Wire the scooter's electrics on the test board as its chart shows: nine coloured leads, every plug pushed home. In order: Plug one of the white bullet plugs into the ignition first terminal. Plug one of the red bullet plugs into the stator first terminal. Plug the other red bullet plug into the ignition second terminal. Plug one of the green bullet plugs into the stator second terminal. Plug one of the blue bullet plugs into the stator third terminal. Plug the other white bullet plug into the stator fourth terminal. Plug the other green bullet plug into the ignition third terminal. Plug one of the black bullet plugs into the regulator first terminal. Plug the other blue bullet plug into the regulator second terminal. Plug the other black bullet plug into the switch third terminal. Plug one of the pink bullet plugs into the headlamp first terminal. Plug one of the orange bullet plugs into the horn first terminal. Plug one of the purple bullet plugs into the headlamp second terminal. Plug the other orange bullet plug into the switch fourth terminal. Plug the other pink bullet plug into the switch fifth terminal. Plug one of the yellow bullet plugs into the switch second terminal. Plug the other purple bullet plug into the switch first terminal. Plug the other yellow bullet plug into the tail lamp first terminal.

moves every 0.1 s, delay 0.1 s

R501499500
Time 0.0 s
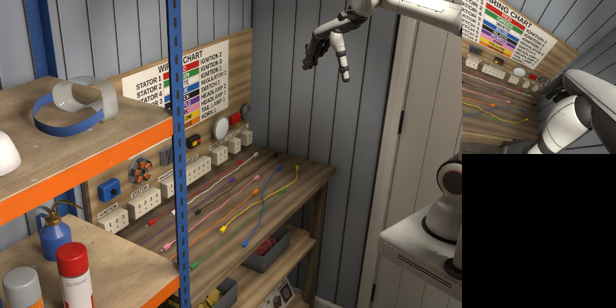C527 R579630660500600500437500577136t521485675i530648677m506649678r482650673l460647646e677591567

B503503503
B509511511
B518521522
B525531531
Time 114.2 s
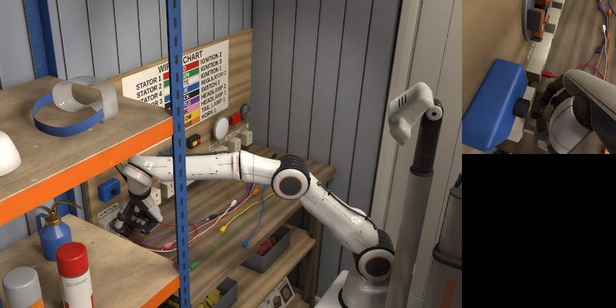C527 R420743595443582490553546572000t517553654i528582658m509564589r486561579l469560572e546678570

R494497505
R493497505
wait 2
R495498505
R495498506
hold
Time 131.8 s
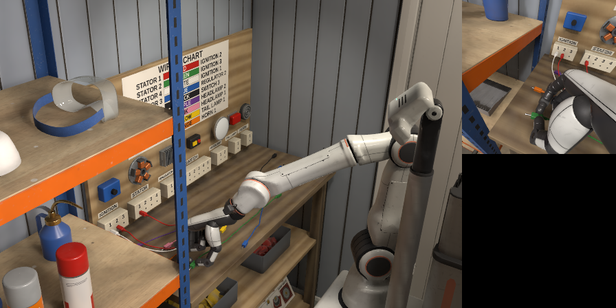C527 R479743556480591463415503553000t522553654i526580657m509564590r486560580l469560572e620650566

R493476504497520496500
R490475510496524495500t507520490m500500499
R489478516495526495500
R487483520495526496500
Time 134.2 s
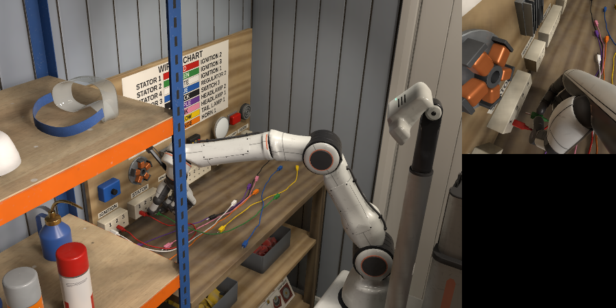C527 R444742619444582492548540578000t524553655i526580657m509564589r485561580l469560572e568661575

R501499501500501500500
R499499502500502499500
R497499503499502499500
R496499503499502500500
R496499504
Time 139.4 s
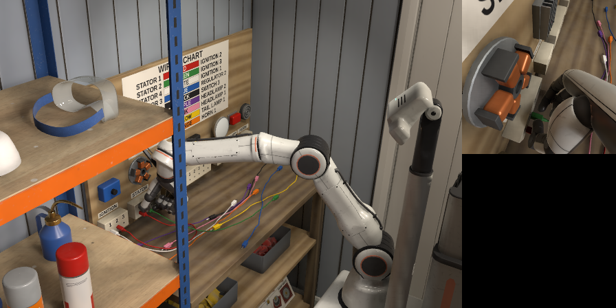C527 R437743624445583493551540576008t523546654i525588656m509563595r486559584l468559576e560666577

Rt501499501m500500503r500499507l501500504
Rt500501500m500500503r500500503l501500502
Rt500502500i500499500m500500503r500500503l501500502
Rt500502500m500500503
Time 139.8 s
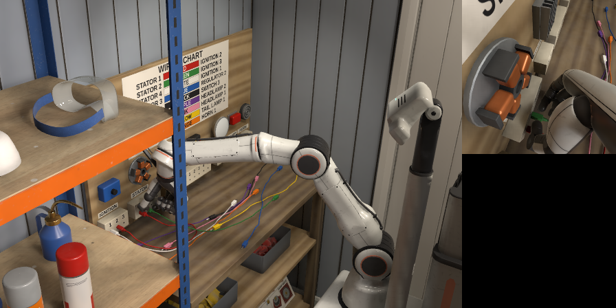C527 R437742624444583493551540576010t525544655i525588657m509563601r486557592l469557582e560666577

Rm500500502l501499502
Rm500499501
hold
R502499501
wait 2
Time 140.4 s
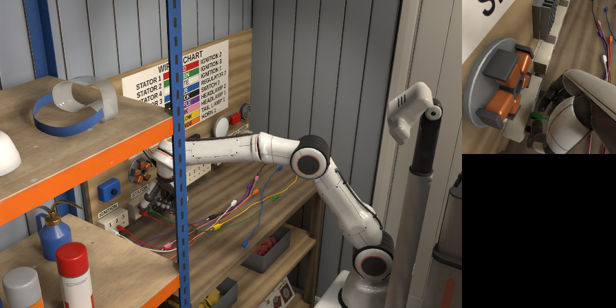C527 R437742624445583493551540576007t525546655i525588657m509561605r486557594l470555585e560666577

hold
R511492497t500501499i500499499
R522485494500498500500t500504498i501496498m500500498r500500497l500501498
R531479492502491499500t500501499i500498499m500501500r500500499l500500499
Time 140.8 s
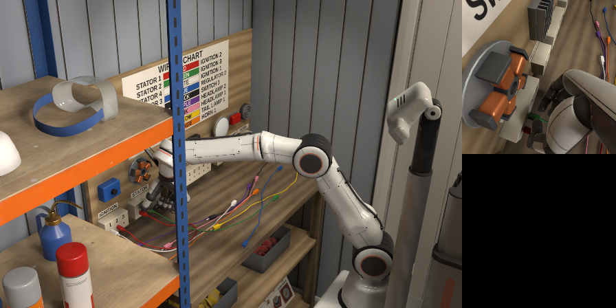C527 R440741623444583493551541576007t525546654i525587656m509561605r486557594l470555585e562665577

R536481492503483498500t500504499i500496499m500500498r500500497l500500498
R539484492504478497500t501506498i501493498m500500495r500500496l501501496
R540486492504475497500t500499501i500501501m500500501r500500501l500500501
R539489492505474497500
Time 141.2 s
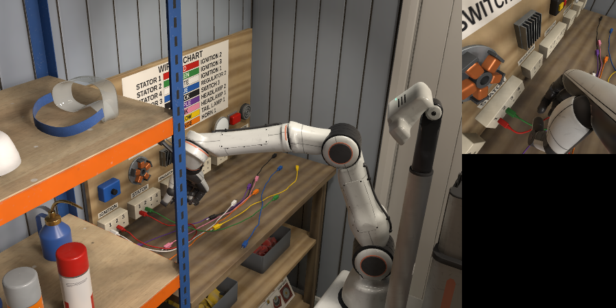C527 R456733619450585483529535589000t525552652i526581654m509561601r486557590l470556581e580656574

R538492493505474498500i499505502m500500503r500500503l500500503
R537495493505474499500m499500502r500500501l501500501
R537496493505474500500
R536498493505474500500
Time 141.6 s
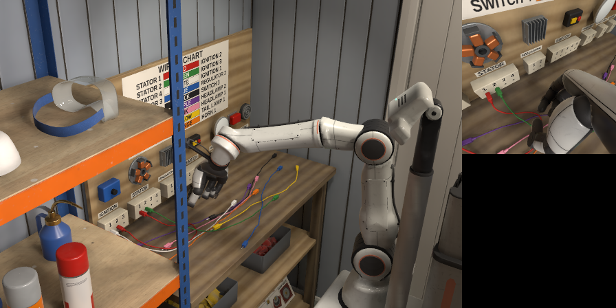C527 R473730615460587472492527596005t525547654i525586656m509561605r486557593l470556584e601651569

R536499493505474501500
R534501493505475501500
R532502493505476502500
R530504494504477502500
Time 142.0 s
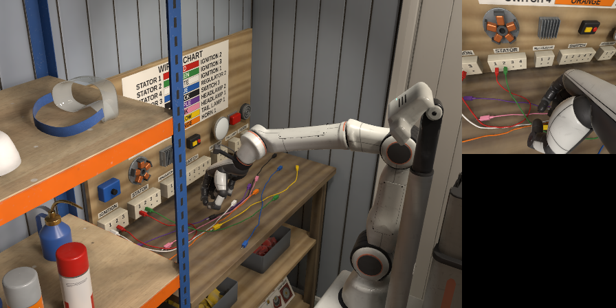C527 R488731612471589466455519588005t525547654i525586656m508561605r486557594l470556584e617650563

R529505494503478502500
R526506494502479502500
R526507494502478503500
R525508494502478503500
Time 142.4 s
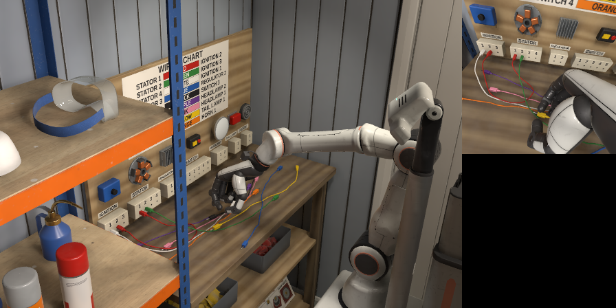C527 R501733609479590462428512569005t525547654i525586656m508561605r486557594l470556584e625652557

R525509493502479503500
R525511493501478503500
R525514492501476504500
R522515492500477504500
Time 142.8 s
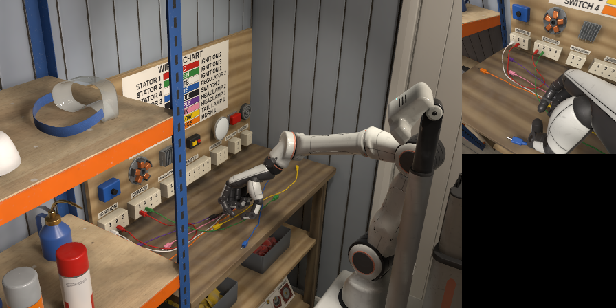C527 R512738606487591461409505542005t525547654i525586656m508561605r486557594l470556584e625652552

R519517492500480503500
R514518492499485502500
R509519491499492501500
R505514494499497500500
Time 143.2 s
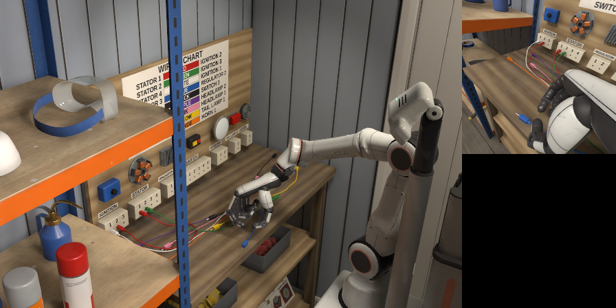C527 R520745603492591459402499518005t525547654i525586656m508561605r486557594l470556584e621651554

R502506497
hold
hold
hold
hold
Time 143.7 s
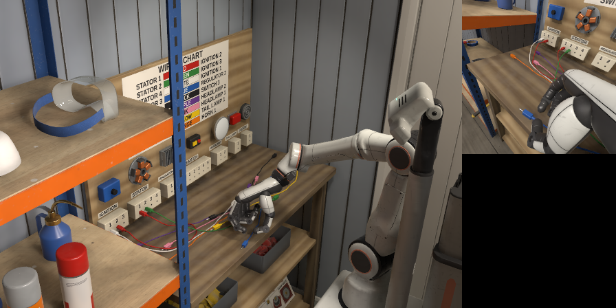C527 R520748602493591458401500516005t525547654i525586656m508561605r486557594l470556584e620651555

R500500500
hold
R500500500
R500500500
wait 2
R498501496
R495502491
R494503489
